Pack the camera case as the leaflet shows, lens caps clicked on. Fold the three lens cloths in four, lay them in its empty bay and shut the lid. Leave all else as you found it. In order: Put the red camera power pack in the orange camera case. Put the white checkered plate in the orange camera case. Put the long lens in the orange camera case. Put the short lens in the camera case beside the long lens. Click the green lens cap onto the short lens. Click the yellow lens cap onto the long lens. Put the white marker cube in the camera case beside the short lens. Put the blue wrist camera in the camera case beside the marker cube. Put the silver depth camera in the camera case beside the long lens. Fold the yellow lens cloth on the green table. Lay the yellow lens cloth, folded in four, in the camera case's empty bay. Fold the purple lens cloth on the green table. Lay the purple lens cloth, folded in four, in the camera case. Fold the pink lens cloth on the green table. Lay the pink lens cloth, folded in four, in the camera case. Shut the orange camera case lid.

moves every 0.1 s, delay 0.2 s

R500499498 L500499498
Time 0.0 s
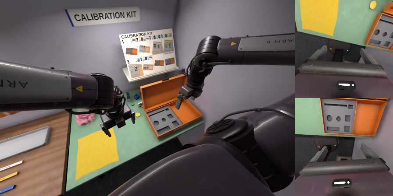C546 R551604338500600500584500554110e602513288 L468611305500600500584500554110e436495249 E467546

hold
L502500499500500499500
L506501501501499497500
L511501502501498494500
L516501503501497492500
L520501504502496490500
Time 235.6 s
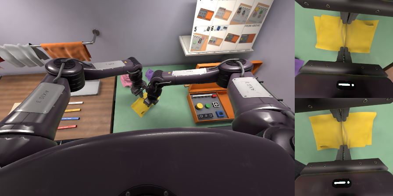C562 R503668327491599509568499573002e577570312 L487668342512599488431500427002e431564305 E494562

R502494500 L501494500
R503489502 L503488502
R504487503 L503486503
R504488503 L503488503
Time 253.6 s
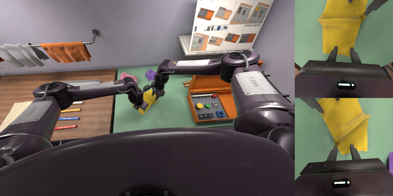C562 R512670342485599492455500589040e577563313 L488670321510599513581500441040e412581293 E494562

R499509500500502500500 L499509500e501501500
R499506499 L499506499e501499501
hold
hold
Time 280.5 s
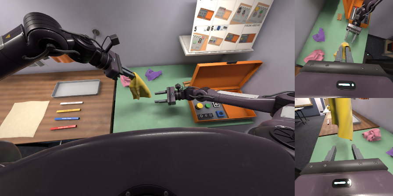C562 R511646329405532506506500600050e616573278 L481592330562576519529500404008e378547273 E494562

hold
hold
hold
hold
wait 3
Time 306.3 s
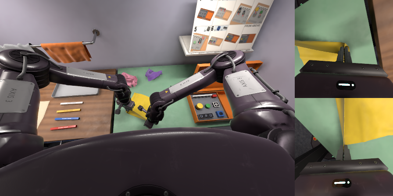C562 R501672293487599507548500588002e570565315 L462672314497600493409500540002e411554301 E494562

hold
R502501496
hold
L497500500501500500500
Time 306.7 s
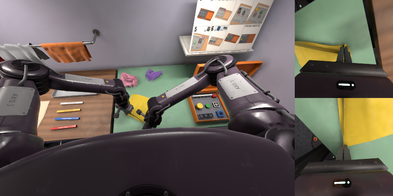C562 R499676290487599508548500588002e567569315 L460675311497600493409500540002e408560298 E494562

R501500496 L496500499506500498500
L496500498511500495500
R500500496 L496499497514500493500
R500500496 L496499497514500493500e470505478
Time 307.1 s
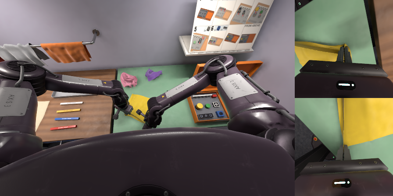C562 R499676290487599507548500588002e566569314 L460675310500600498409501540002e405559297 E494562

R500500496 L497499497514500493500e470511473
R500500497 L498499497514501493500e470513469
R500501497 L497498497514501493500e471512466
R499501497 L497498497514500493500e473512464
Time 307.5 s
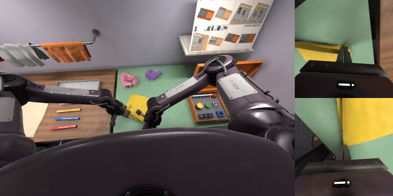C562 R498675289487599507548500588002e566570315 L460675309511598518409503541002e393561288 E494562

L498498497514500492500e476511463
R500500497 L498497497514500492500e480510464
R500500498 L498497496515500493500e483511465
R500499498 L498497496514500494500e488511470
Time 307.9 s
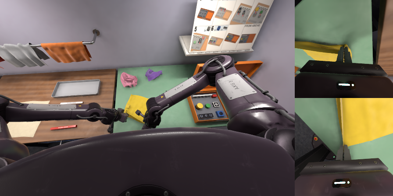C562 R498676289487599507548500588002e565570315 L459674308522590537409505542002e381566273 E494562

R500499499 L498497498509500496500e494507482
hold
L500500500
hold
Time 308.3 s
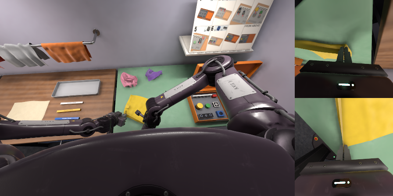C562 R498675289487599507548500588002e565570315 L458673307529582550409506542002e376570261 E494562

hold
R500499498500500500524 L501499497500500500528
R499498497 L501498496e499502496
hold
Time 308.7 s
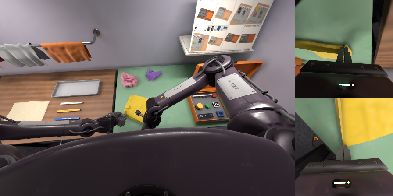C562 R498676289487599507548500588002e565570315 L458673307529581550410506542002e376570261 E494562

L501499498
hold
hold
hold
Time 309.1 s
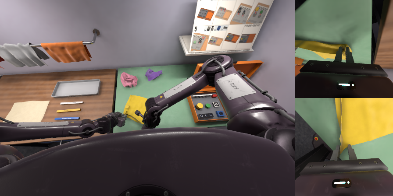C562 R497675288487599507548500588026e565570315 L458673306529582550409506542025e376571259 E494562

hold
hold
hold
hold
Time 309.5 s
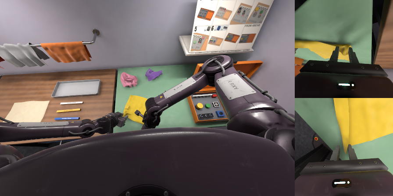C562 R497675288487599507548500588026e565570315 L458673306529581550410506542030e376571259 E494562

hold
R501500500 L502499500
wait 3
R501489498501501500510 L500495497500500500506
R501478496 L499491495
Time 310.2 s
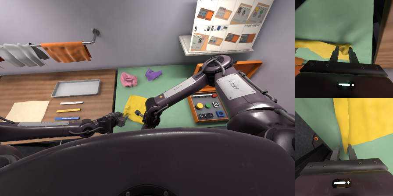C562 R497675289487599507548500588026e565570315 L459673306529581550409506542030e376571260 E494562

R501474496500500500500 L498489494
R502476498500498500512 L497489494
R507484507500493500500e510483502 L498489494
R512493517500487501500e520481500 L498490494e496496489
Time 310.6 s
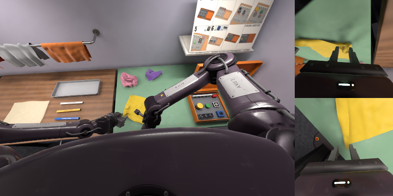C562 R497668288487599507549500587036e565567316 L458670305529582550409506542036e374569257 E494562

R515496522500484501500 L499490494e495497487
R516497523500483502500 L498490494e496496488
R515497522500483502500 L498489494e497495490
R515497522501483501500 L499490494500500501504
